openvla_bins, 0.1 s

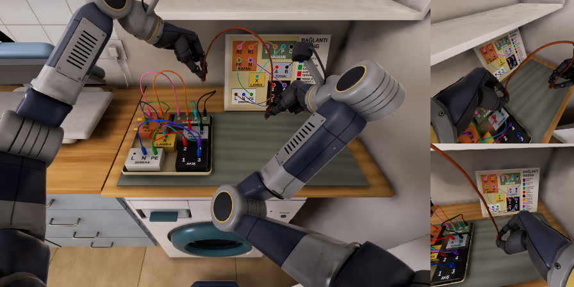R 146 -89 507, -54 35 77, 43 -67 60, 1, tips 15 36 124, 16 58 126, 7 45 63, -10 43 56, -22 42 51. L -36 -191 511, 48 73 49, -43 68 -59, 1, tips 17 -36 124, 16 -58 126, 7 -45 62, -10 -43 55, -22 -43 50. Base. Head 0 48. Camera 1450, 0 -67 -75

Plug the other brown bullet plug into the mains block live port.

125 126 125 129 127 129 0 128 128 128 128 128 128 128 128 128 128 128 128 128 128 128 125 125 126 124 133 124 0 128 128 128 128 128 128 128 128 128 128 128 128 128 128 128 128 128 128 128 128
